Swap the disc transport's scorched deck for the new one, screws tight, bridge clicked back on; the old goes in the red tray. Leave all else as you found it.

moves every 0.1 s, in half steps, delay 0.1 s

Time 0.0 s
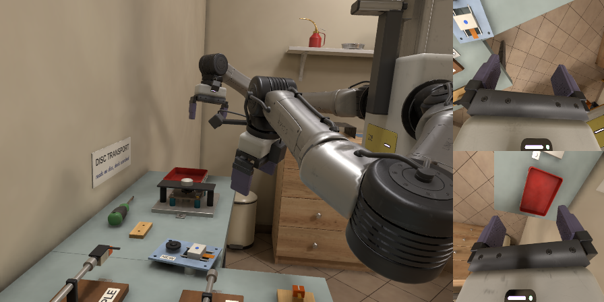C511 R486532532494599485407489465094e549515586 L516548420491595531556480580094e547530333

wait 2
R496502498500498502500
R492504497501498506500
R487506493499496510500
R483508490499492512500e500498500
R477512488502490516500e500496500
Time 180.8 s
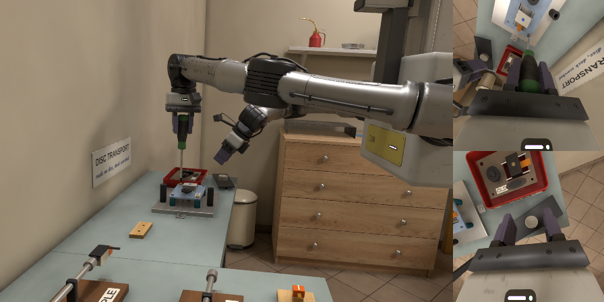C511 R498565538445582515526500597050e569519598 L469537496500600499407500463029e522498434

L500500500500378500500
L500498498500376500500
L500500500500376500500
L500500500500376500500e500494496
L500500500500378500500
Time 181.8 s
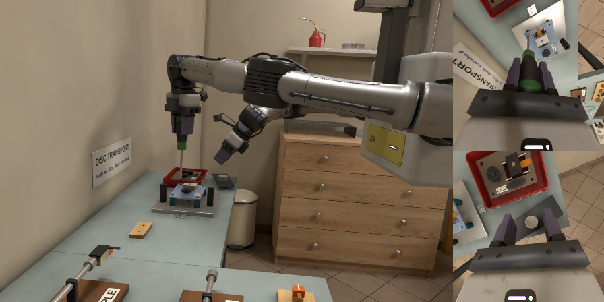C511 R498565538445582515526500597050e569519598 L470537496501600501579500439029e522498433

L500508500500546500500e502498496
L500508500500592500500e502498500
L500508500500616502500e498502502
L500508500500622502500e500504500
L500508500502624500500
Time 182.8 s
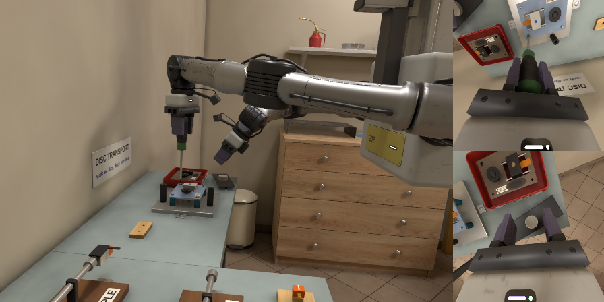C511 R498565538445582515526500597050e569519598 L470538496501600499440500420029e522499434

L500508502502624500500
L502508502500624502500
L502508502500624502500
L500508502502622500500
L500508500502622500500e496502496
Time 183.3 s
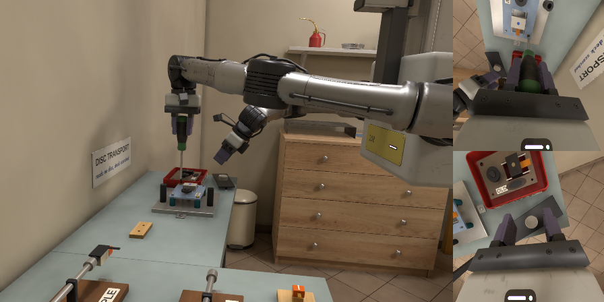C511 R498565538445582515526500597050e569519598 L470538496500600499402500518029e522499434

L502508502500624500500e500498494
L502508502500624500500
L502508502500624500500
L502508500502622500500
L502508500502622500500
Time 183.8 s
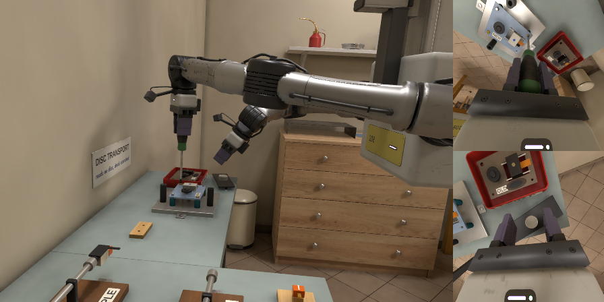C511 R498565538445582515526500597050e569519598 L470538496499600499471501596029e522499433

L500508500500624500500e498502498
L500508500500616500500e498500498
L500508500500574500500e498504500
L500508500500530500500e500504498
hold
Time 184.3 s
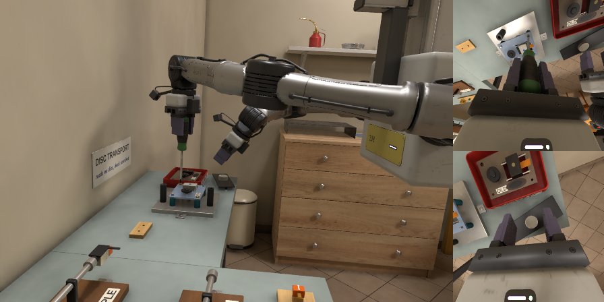C511 R498565538445582515526500597050e569519598 L470538496499600500561500579029e521499433

hold
L502502500500496500500
L502496500500482500500
L500494500502442500500
L500494500502402500500
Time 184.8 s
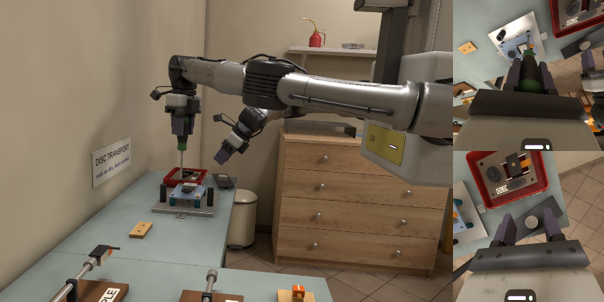C511 R498565538445582515526500597050e569519598 L470538496499600500559501581029e521499432

L498498500500382500500e502496504
L500500500500378500500
L500500500500376500500
L500500500500378498500e504494506
L498500500500378500500
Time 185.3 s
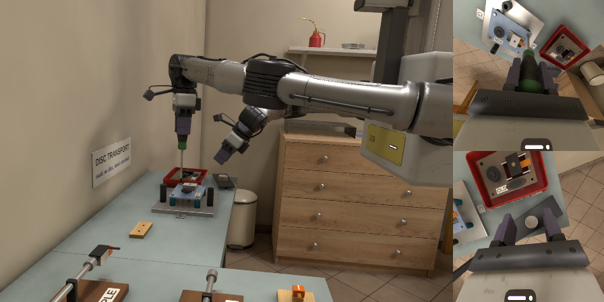C511 R498565538445582515526500597050e569519598 L470537496499600500463500593029e521499433

L500498500498378500500
L500500500500376500500
L500500500500376500500
L500500500500376500500e500498504
L500500500500376500500
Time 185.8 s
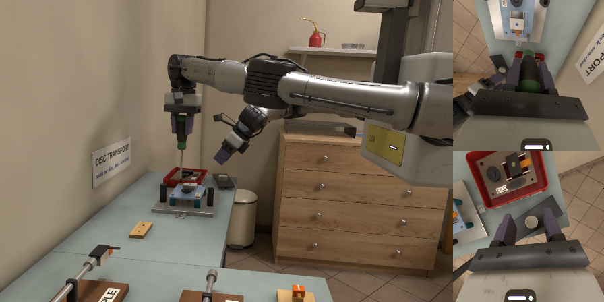C511 R498565538445582515526500597050e569519598 L469537496500600499400500508029e522499434

L500500500500378500500
L500500500500378500500
L500500500500376500500e500494498
L500500500500376500500
L500498498500378500500
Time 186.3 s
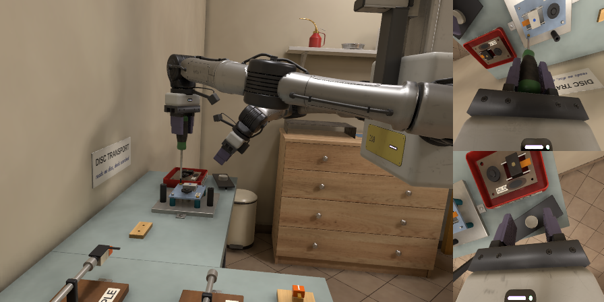C511 R498565538445582515526500597050e569519598 L470537496501600500450500413029e522498434

L500498500500378500500
L500500500500376500500e500498494
L500502500500380500500
L500502498500392500500
L500504500500412500500
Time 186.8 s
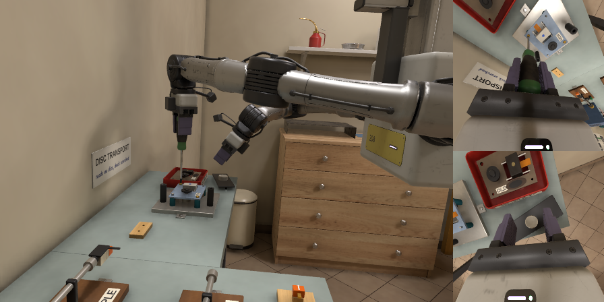C511 R498565538445582515526500597050e569519598 L470537496501600501555500417029e522498433

L500506500500450500500
L500508500500490500500e500496498
L500508500500546500500
L500508500500594500500
L502508500500618502500
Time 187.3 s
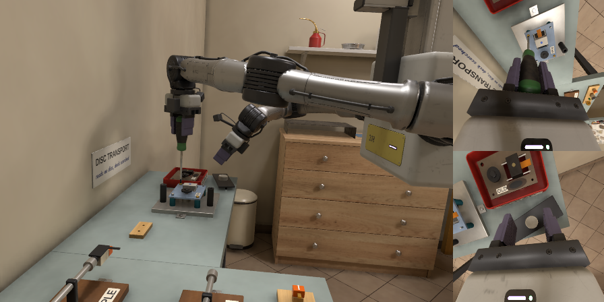C511 R498565538445582515526500597050e569519598 L469538496501600501576500435029e522498433

L500508500502622500500
L500508500500622500500e500502504
L500508502500622500500e504498502
L500508502500624500500
L500508500500624500500
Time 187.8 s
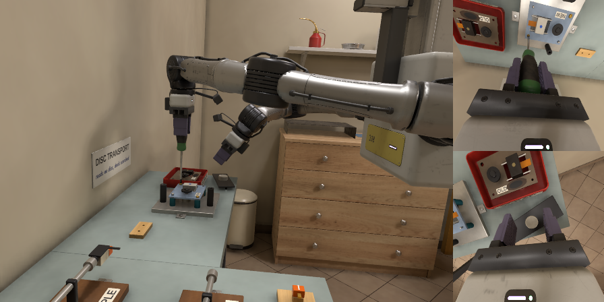C511 R498565538445582515526500597050e569519598 L469538496501600500480500402029e522498434

L502508500502624500500
L500508500502622500500
L500508502500624500500e502502502
L502508502500624500500
L502508502500624502500
